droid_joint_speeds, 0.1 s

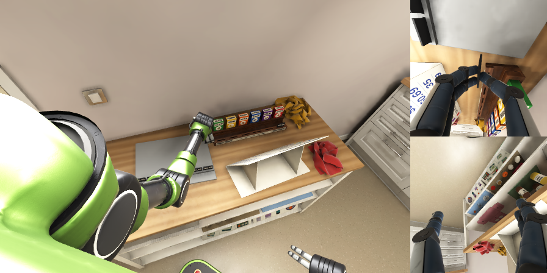R joints -3 -26 118 -32 -80 -77, 363 -234 126, 32 16 -93, -1 99 17, 126, tips 0 -75 146, 12 74 147, -12 74 147. L joints 15 23 63 -14 -48 -136, 661 374 110, 16 -18 -97, 68 74 -3, 0, tips 0 9 145, 12 -7 146, -12 -7 147. Torso joints 837. Base. Head 32 52. Camera 86 52 976, 52 32 -79, 53 -85 1

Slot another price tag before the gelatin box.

[-0.08, -0.05, 0.06, -0.03, -0.03, 0.08, 0.00, 0.000, 0.000, 0.000, 0.000, 0.000, 0.000, 0.000, 0.000, 0.000, 0.04, -0.04, 0.09, 0.06, -0.02, -0.07, 1.00, 0.000, 0.000, 0.000, 0.000, 0.000, 0.000, 0.000, 0.000, 0.000, 0.000, 0.162, -0.159, 0.00, 0.00, 0.00]
